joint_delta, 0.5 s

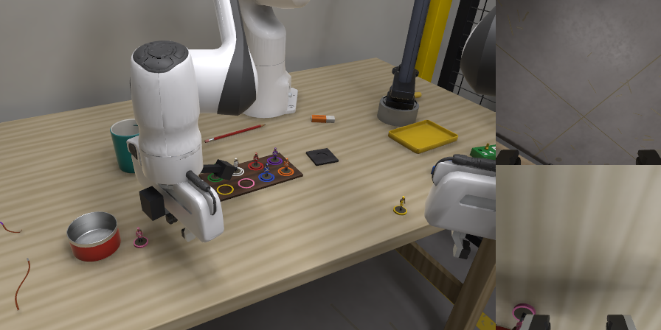R joints -21 35 25 118 -27 32 53, 642 -312 60, 0 0 -100, 50 87 0, 38. L joints 21 27 0 109 0 43 21, 648 134 148, 0 0 -100, 0 100 0, 80. Camera 1080 -36 508, -78 -28 -55, -34 94 0

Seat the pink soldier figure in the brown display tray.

R429510504483505510409500
